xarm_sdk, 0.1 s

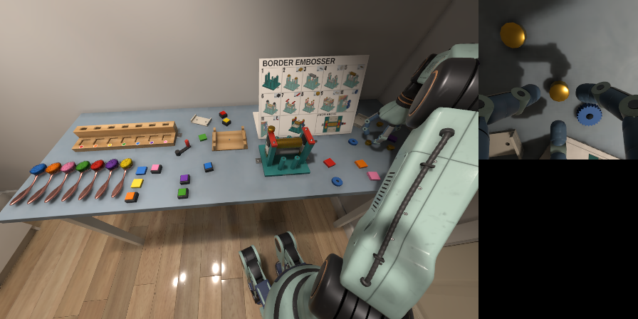R 328 -489 48, 0 0 -100, 26 97 0, 42, tips 0 -29 146, 25 14 146, -25 14 146. Base. Camera 76 185 507, 57 -20 -80, -34 -94 0
arm.set_servo_cartesian([327.7, -489.2, 48.4, -179.9, -0.2, 164.9])
arm.set_gripper_position(249)
arm.move_thumb(0.0, -29.0, 146.2)
arm.move_index(25.3, 14.2, 146.5)
arm.move_middle(-24.7, 14.4, 146.4)
base.move(0.0, 0.0, 0.0)

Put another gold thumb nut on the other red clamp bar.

arm.set_servo_cartesian([327.7, -489.2, 31.4, -179.9, -0.4, 164.9])
arm.move_thumb(0.0, -28.6, 145.9)
arm.move_index(25.7, 14.2, 146.4)
arm.move_middle(-24.6, 14.3, 146.5)
base.move(0.1, 0.2, 0.0)
